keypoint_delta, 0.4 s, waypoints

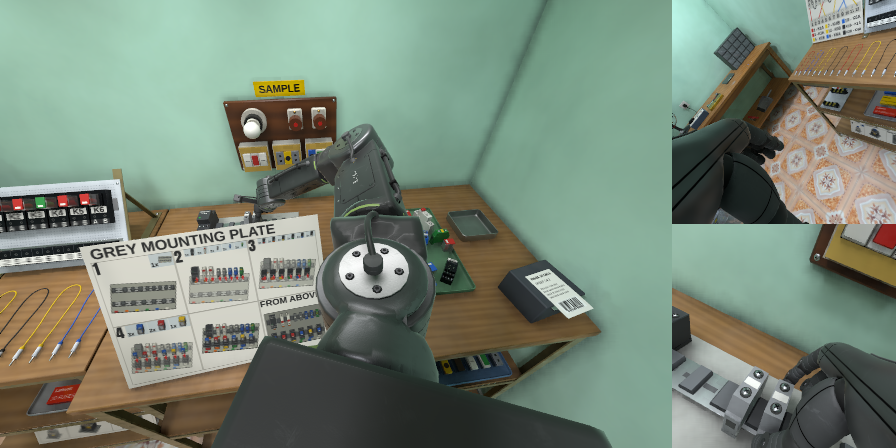R -254 561 633, -35 93 -6, -13 1 99, 31, tips 15 9 104, 15 67 105, 6 38 53, -8 36 47, -18 35 43. L -506 244 -214, 0 100 0, 97 0 -26, 81, tips 13 10 103, 18 -89 104, 3 -90 105, -11 -90 102, -24 -88 86. Base. Head -75 43. Camera 1406, 0 68 73, 100 0 0

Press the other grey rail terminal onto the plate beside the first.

R501503500497500516501500486t501530493i502471492m500500500r500499501l500500500 L500500501500499499500499499 B500500500
